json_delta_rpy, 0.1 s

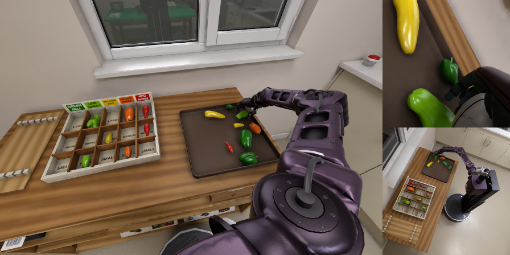R 437 -610 34, 0 -17 -99, 100 1 0, 37, tips 13 5 104, 13 73 105, 5 36 62, -8 34 56, -18 33 50. Base. Head -34 49. Camera 115 -48 583, 54 -37 -75, -56 -83 0

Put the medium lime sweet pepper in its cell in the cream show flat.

{}
